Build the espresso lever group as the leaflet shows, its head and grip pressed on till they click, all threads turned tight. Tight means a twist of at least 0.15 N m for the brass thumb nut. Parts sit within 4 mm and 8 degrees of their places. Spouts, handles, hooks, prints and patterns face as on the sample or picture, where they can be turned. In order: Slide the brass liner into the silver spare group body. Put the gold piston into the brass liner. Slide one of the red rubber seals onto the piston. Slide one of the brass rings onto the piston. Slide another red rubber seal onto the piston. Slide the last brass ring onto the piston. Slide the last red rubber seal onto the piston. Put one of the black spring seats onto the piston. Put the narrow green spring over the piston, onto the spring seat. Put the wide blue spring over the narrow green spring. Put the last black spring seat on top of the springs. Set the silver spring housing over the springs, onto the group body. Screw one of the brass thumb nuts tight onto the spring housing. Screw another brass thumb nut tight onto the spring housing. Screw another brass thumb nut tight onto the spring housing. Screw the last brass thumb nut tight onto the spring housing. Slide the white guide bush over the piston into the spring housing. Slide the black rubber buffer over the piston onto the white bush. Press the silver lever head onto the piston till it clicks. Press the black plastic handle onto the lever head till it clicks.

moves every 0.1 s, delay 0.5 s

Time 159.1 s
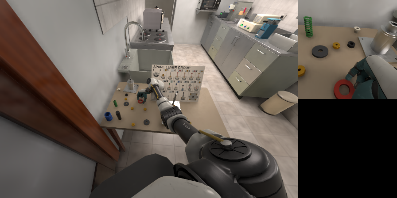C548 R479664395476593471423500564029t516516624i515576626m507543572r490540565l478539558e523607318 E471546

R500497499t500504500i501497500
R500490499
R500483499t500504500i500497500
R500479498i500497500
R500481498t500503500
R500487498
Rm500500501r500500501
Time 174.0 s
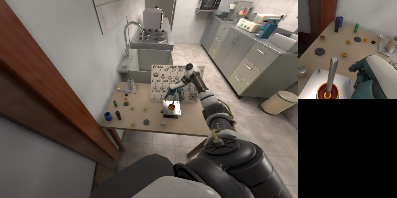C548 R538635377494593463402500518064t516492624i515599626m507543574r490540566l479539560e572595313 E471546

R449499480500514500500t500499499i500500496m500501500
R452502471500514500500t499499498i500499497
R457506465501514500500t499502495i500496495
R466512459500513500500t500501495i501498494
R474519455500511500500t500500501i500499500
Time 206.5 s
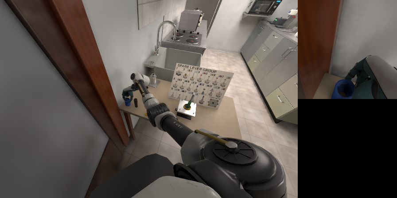C548 R452652387482593467411498545025t515519624i515573626m506544571r490541563l479539557e507601318 E471546

R537460503505489500500m500500497r500501497l500501498
R545467495502493499500
R550473489500497499500
R552478486499501498500m500501499r500501499l500501499
R552480485498502498500
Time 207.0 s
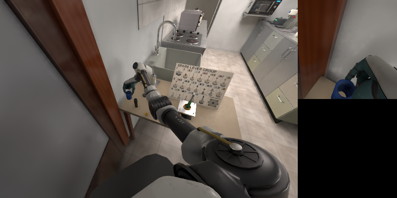C548 R458634392485595472404493528025t515519625i515573626m506544566r490541559l479540554e509592325 E471546

R552480485498502498500
R552481485498502498500
R553481485498502498500
R552480486498502498500
R552480486
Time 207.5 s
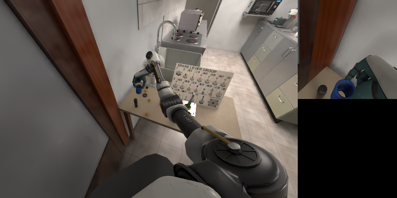C548 R480620391489596476402493517025t515519625i515573626m506544563r490542556l478541551e524595326 E471546

R552480485499501498500
R553480485499502498500
R552480485498502498500
R552480486498502498500
R551479486499502498500
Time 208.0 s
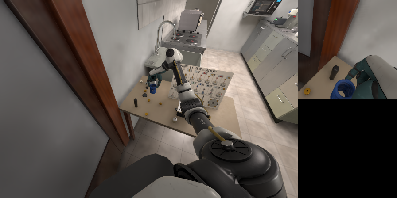C548 R505611384491596474402497521025t515519625i515573626m506545563r490542556l478542551e549597323 E471546

R552480485499502498500
R552480485499501498500
R553484485498500499500
R552488486496499501500
R548494487495498504500
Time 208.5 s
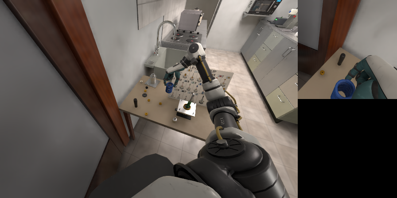C548 R532602377494596472403501524025t515519625i515573626m506545563r490542556l478542551e577585316 E471546

R537500489496496505500
R524502492497496504500
R510501495
hold
hold
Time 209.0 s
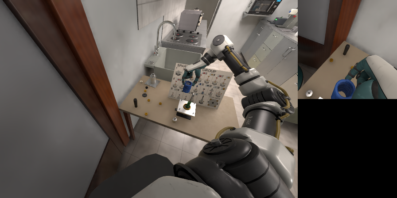C548 R558595371495595469403503524025t515519625i515573626m506545563r490542556l478542551e596563305 E471546

hold
hold
hold
R499498497
hold
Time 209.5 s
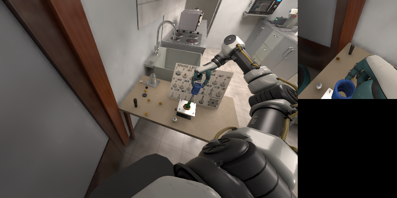C548 R569596368491593464402498520025t515519625i515573626m506545563r490542556l478542551e597560304 E471546

R499498497500500500500
hold
hold
R499511497501500500500
R499526497502500500500
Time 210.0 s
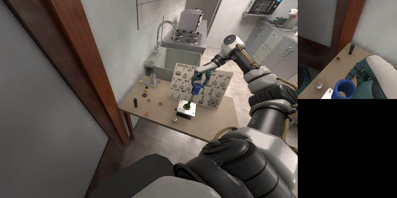C548 R569596368491593464402499520025t515519625i515573626m506545563r490542556l478542551e597560304 E471546

R499541497502500500500
R500548497
R499552498
R499551498
R499541498501500500500
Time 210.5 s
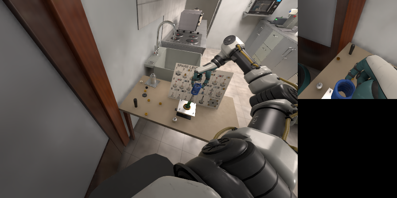C548 R569598368491593464402499520025t515519625i515573626m506545563r490542556l478542551e598559304 E471546

R499529498
R499514498
hold
hold
hold
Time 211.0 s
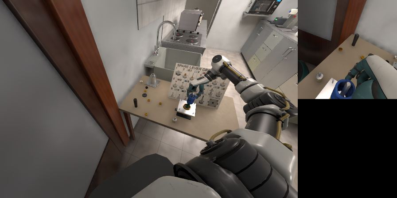C548 R569622367491593466402498520025t515519625i515573626m506545563r490542556l478542551e596570303 E471546

hold
hold
R500497499
hold
hold
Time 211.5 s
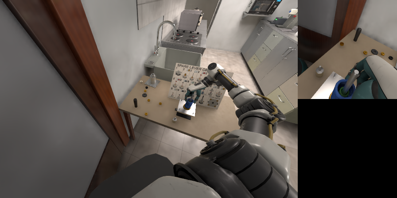C548 R568631367491594466402498520025t515519625i515573626m506545563r490542556l478542551e594575303 E471546

R499497498
hold
hold
R499498498
R499499498500500499500
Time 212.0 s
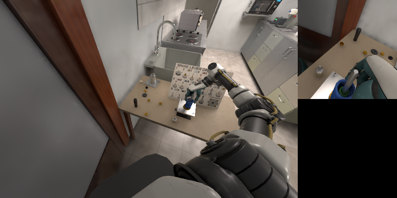C548 R569630367491594466402498520025t515519625i515573626m506545563r490542556l478542551e594575303 E471546

R499503498
R499507498
R499506498
hold
Rt499508499i501491498r499501500
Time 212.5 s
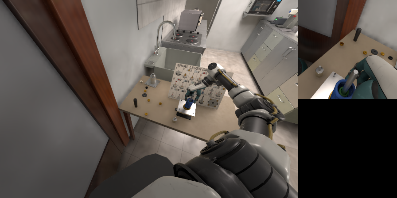C548 R569630367491594466402498520025t515519625i515573626m506545563r490542556l478542551e594575303 E471546

hold
hold
R499498498
R499495498
R499492498
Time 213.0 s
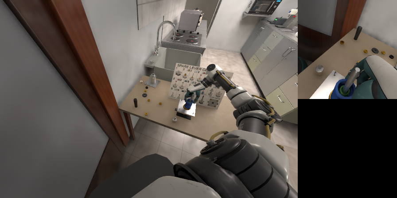C548 R569632368492594466402499520025t515519624i515573626m506545563r490542556l478542551e594577303 E471546

R499491498
R499492498
Rt502509499
hold
hold
hold
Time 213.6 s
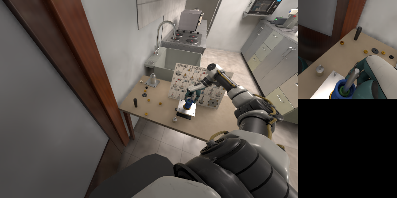C548 R568631367492594466402499520025t514519624i515573625m506545563r489543556l478542551e594576303 E471546

R499499498501500499500
R499504498
R499507498501500499500
R499505498
hold
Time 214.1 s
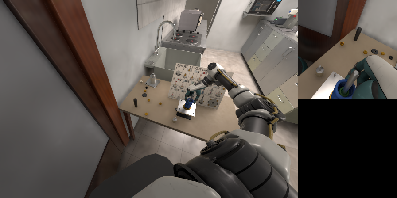C548 R568630367492594466402499520025t514519625i515573625m506545563r489543556l478542551e594575303 E471546

hold
R500498498
R500495498
R499492498
R499491499
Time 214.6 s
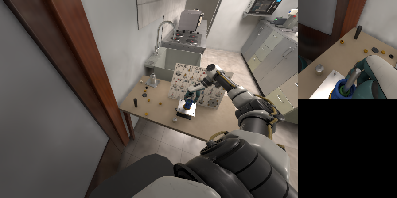C548 R569632367493594467402500520025t515519625i515573625m506545563r489543556l478542551e594576303 E471546

R499492499
hold
hold
hold
R499497498
R500497497500500501500
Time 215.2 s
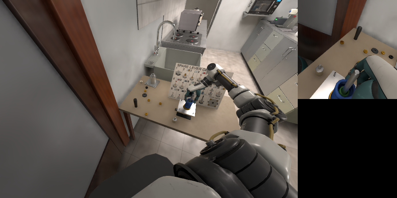C548 R568631367493594467402500520025t515519625i515573625m506545563r489543556l478542551e595575302 E471546

R500501497
R499506498
R499506498
hold
hold
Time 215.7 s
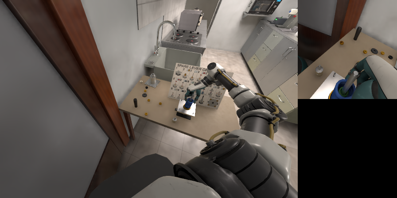C548 R568630367493594467402500520025t515519625i515573625m506545563r489543556l478542551e595575302 E471546

R499494498
R499490498
R499490499
hold
R499496498
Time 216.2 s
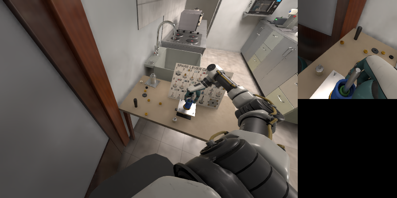C548 R569632367492594467402499520025t515519625i515573625m506545563r489543556l478542551e594576303 E471546

hold
hold
R500497498501500500500
R501498498
R501502498
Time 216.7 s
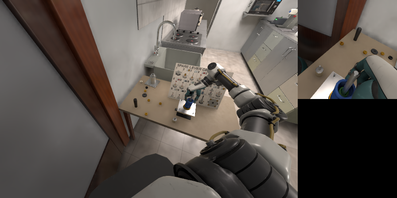C548 R568630367492594467402499520025t515519625i515573625m506545563r489543556l478542551e595575303 E471546

R500506498
R499505498
hold
hold
R499497499
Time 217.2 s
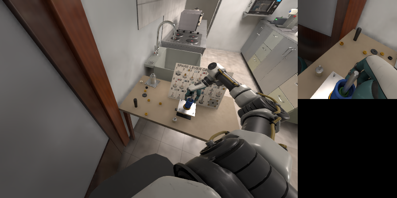C548 R569630367492594468402499520025t515519625i515573625m506545563r489543556l478542551e595574302 E471546

R498495500
R498497500
R498500499
R498503498
R499503498
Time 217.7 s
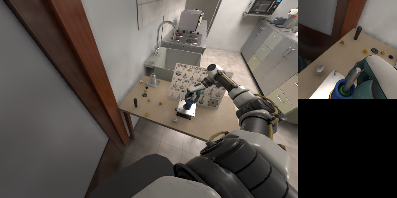C548 R569632367492594468402498520025t515519625i515573625m506545563r489543556l478542551e595575302 E471546

hold
hold
hold
R499498498t501507499i500493499
Rt500502500i500498500
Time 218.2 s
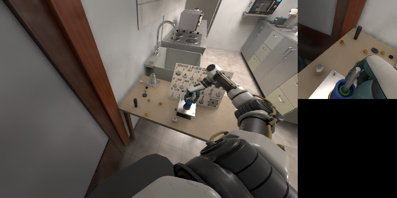C548 R568633368492594468402498520025t515519625i515573625m506545563r489543556l478542551e594577303 E471546

Rt500499500i500501500
Rt500497500i501503500
Rt500495500i500505500
Rt500491500i500509500m500499505r500498503l501498502
Rt500493500i500507500m500498507r501497504l500499503
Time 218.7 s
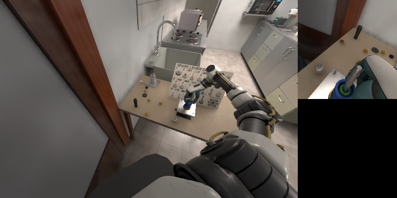C548 R568634367492594468402498520025t515519625i515574625m506545563r489543556l478542551e594577303 E471546

Rt500496500m500499509r500498507l501498506
Rm500500506l500499503
Rm500501504r500500504l501498503
R499496500l501499503
R500486504m500500502r500500502
